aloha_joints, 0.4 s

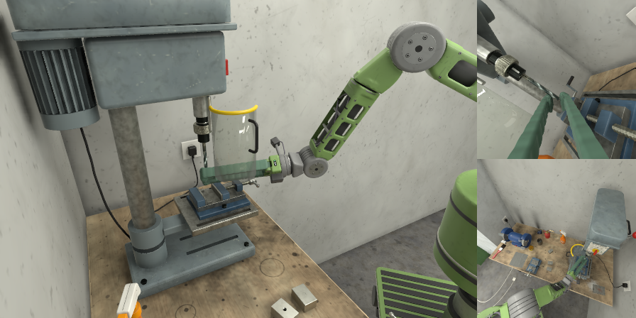R joints 88 55 98 -24 -60 57, 209 -864 277, 39 -92 -9, -67 -21 -72, 19. Torso joints 146. Camera 919 -515 712, -85 -30 -44, -32 95 -2
[1.541, 0.968, 1.715, -0.425, -1.052, 0.988, 0.14, 0.146]

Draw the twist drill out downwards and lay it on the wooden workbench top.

[1.543, 0.955, 1.715, -0.435, -1.012, 0.827, 0.14, 0.146]
